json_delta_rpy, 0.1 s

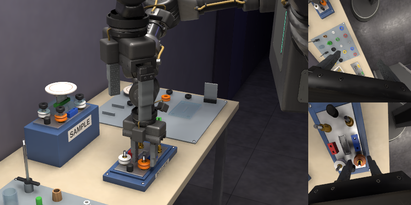R 456 -21 51, 0 0 -100, -96 27 0, 44. L 420 360 400, 0 0 -100, -61 79 0, 110. Camera 267 1093 728, 13 -90 -41, -99 -15 1

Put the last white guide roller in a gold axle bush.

{"right": {"position": {"x": 1.8, "y": -10.4, "z": 14.7}}}
